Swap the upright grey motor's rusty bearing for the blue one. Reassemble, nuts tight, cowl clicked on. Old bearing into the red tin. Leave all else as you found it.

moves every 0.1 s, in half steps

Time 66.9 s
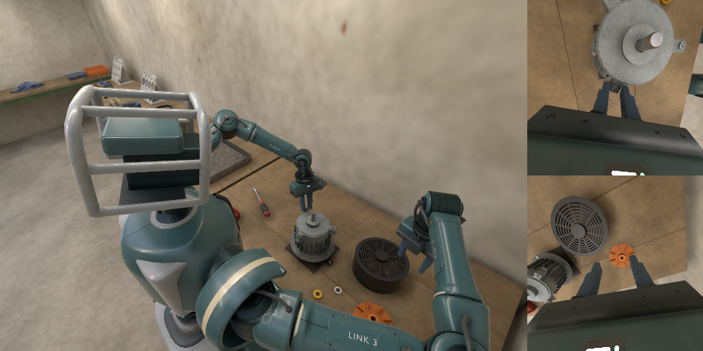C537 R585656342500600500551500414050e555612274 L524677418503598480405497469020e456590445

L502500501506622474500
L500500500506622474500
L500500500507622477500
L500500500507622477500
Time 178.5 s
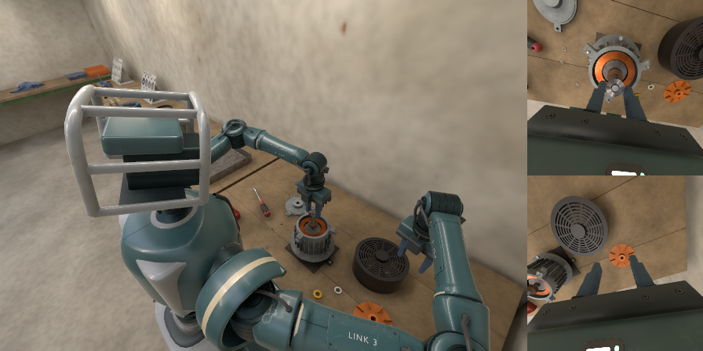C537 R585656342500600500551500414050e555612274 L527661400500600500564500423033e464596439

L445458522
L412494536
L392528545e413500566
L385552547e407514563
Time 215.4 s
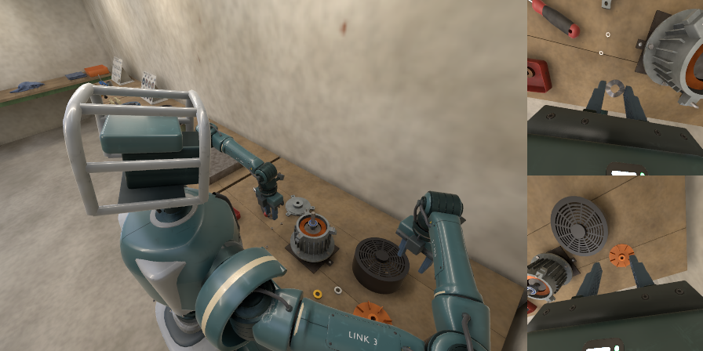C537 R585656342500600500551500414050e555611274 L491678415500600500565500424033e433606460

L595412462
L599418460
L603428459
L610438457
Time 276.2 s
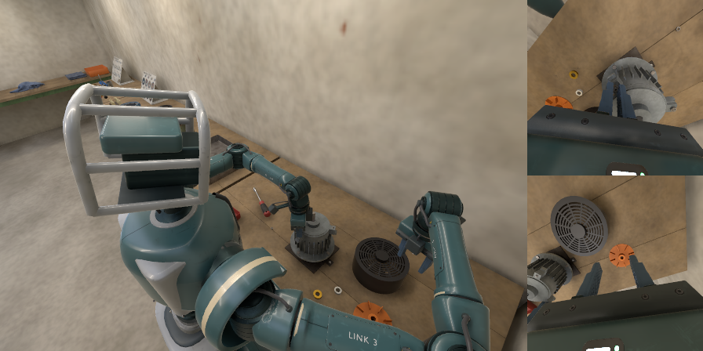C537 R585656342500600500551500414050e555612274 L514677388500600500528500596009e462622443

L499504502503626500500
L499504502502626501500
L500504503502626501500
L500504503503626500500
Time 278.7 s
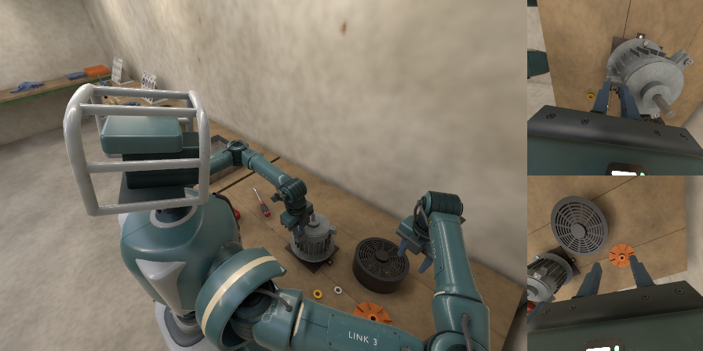C537 R585656342500600500551500414050e555612274 L513676388507600506572491569020e462619443

L500502500495380488500
L500502500494380485500
L500502500493380484500
L500500500490382484500
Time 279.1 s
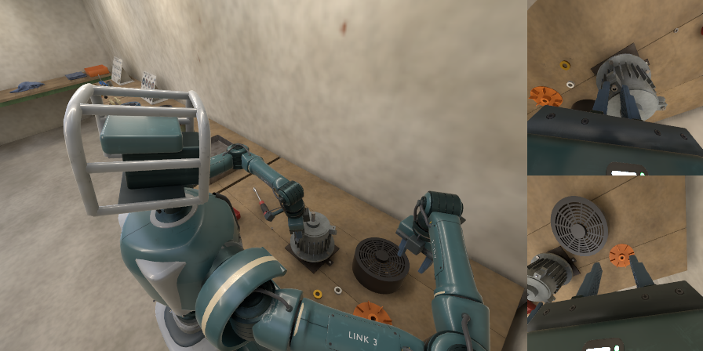C537 R585656342500600500551500414050e555612274 L513676388511599509505490599020e462623443

L500500500489382483500
L500500500489382483500
L500500500487382481500
L500500500486382483500
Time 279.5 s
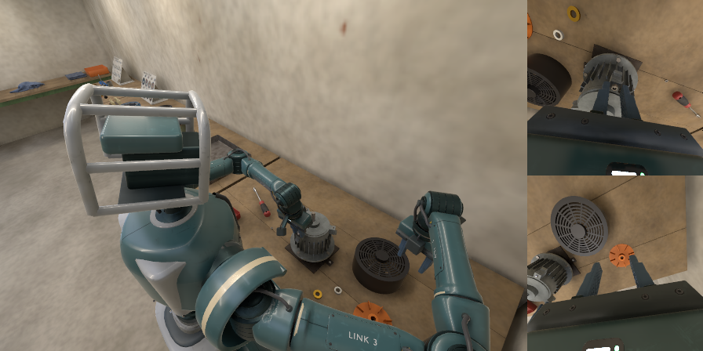C537 R585656342500600500551500414050e555612274 L513676388515598513421504562020e461628442

L500502500482382485500e498524493
L500504500482382485500e498516496
L502502501483390486500
L501500498489430491500
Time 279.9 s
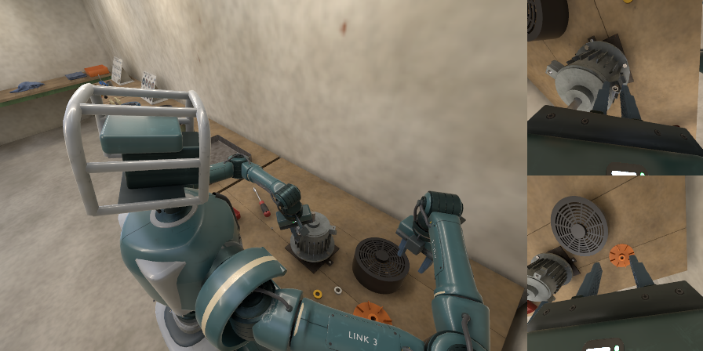C537 R585656342500600500551500414050e555611274 L513677388515598513402517486020e461633440

L500500500494472498500
hold
L500500500500500500500
hold
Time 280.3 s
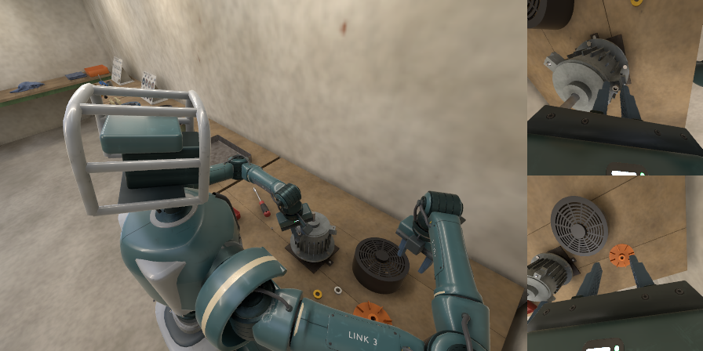C537 R585656342500600500551500414050e555611274 L513677388515598513403517481020e460634440

L500500500500504500489
L500500500503518503500
L500500500506538505500
L500500500512574510497
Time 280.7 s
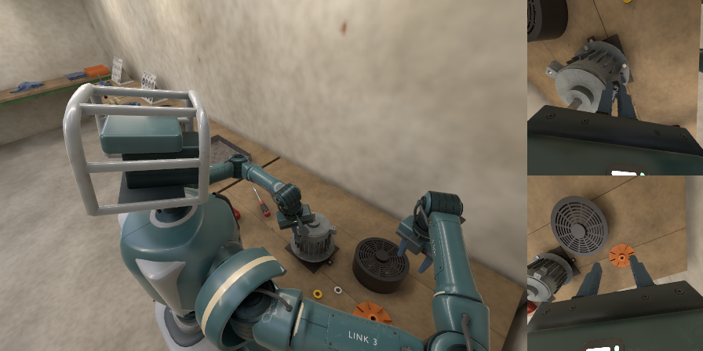C537 R585656342500600500551500414050e555611274 L513677388515598513401516494010e461633440

L500500500518604513500
L500500500520618514500
L498500499520622517500
L498500499520622517500
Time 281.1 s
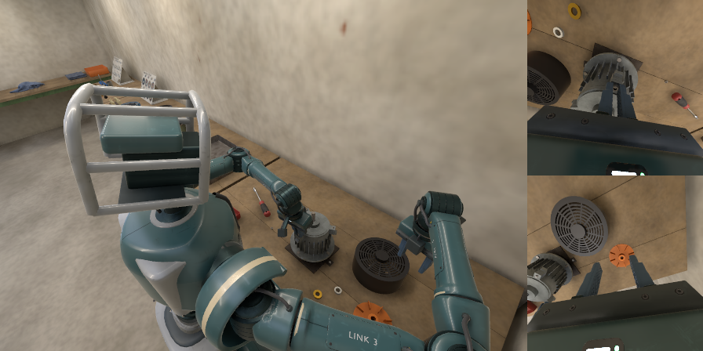C537 R585656342500600500551500414050e555611274 L514677388515598513426502568010e462626442

L497500500520622517500
L497500500520622517500
L497500500521622515500
L497500500521622515500
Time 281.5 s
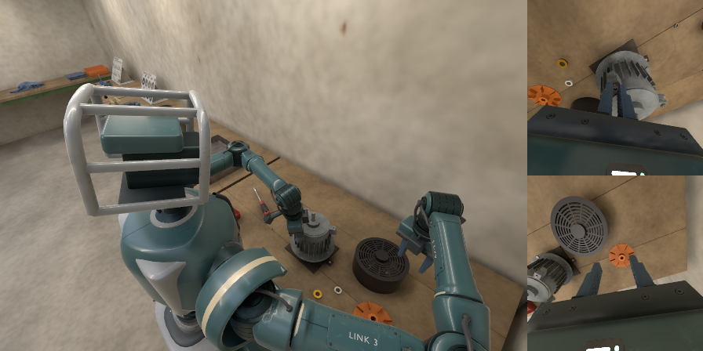C537 R585656342500600500551500414050e555611274 L514677388516598513505486599010e462620443

L496500502520622517500
L497500503521622518500
L497500503523622517500
L497500503521622515500
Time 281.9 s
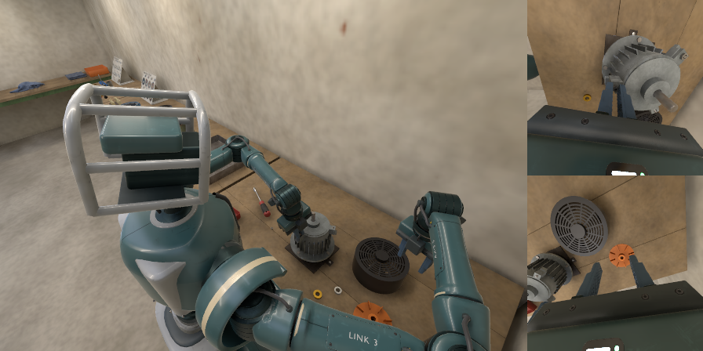C537 R585656342500600500551500414050e555611274 L514677388516598513586480547010e463614442

L497500503520622517500
L497500503520622517500
L497500503523622517500
L499500502521622515500
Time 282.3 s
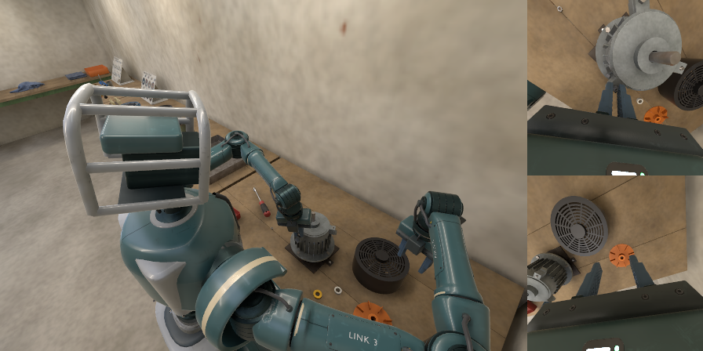C537 R585656342500600500551500414050e555611274 L513677388515598513592491461010e463609442

L499502502521622515500
L499502502521622515500
L499502502521622515500
L499500502521622518500
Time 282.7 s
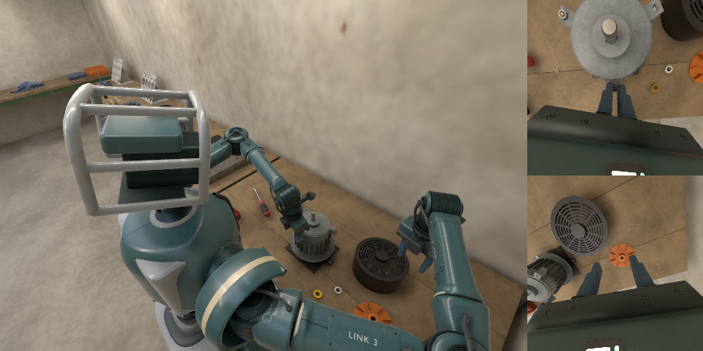C537 R585656342500600500551500414050e555611274 L513677388516598512529507404010e463606442

L499500502521622518500
L499500502521622515500
L500500500520614514500
L500500500512574510500
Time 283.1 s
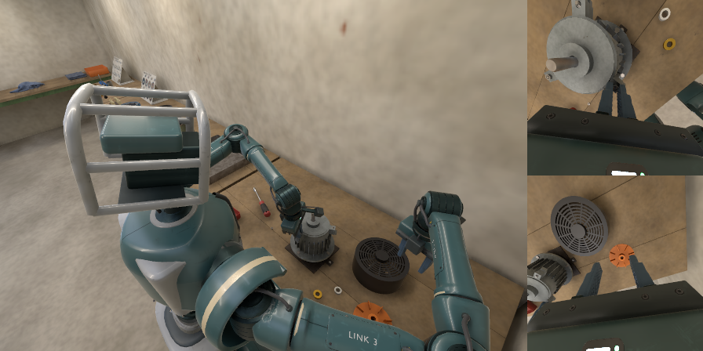C537 R585656342500600500551500414050e555611274 L513677388515598513449519416010e464602441

hold
hold
hold
L500498500495466496510e500498500
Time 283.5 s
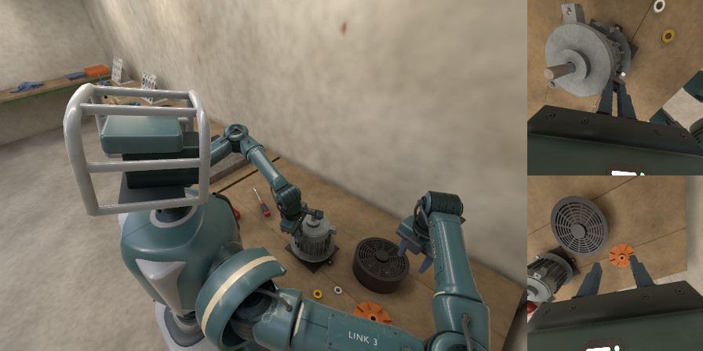C537 R585656342500600500551500414050e555611274 L513677388515598513446519418010e464602441

L500496500489428491500
L500496500485400487500
L500498500482386485500
L500500500480380483500
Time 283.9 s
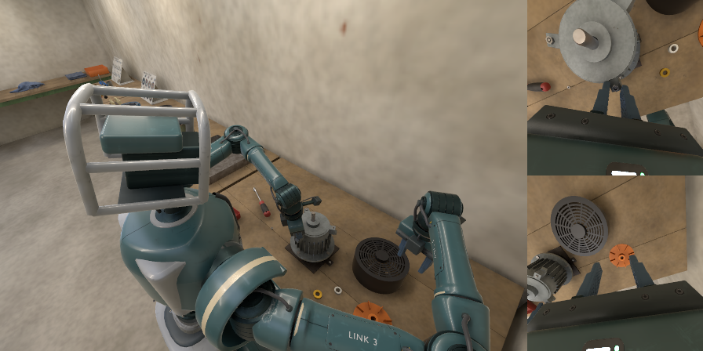C537 R585656342500600500551500414050e555611274 L513676388515598513505512401020e464603441

L500500500480378483500
L500500500482378485500
L500500500480378486500
L502500501480378483500
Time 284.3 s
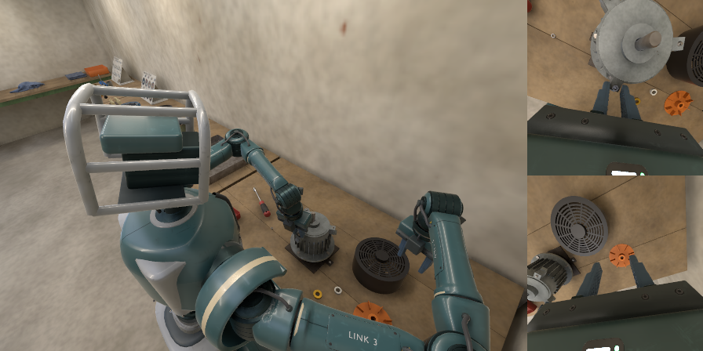C537 R585656342500600500551500414050e555611274 L513676388515598513580496440020e464607442

L500500503480376483500e497514503
L500500500480378483500
L500500500479378485500
L500500500479378485500
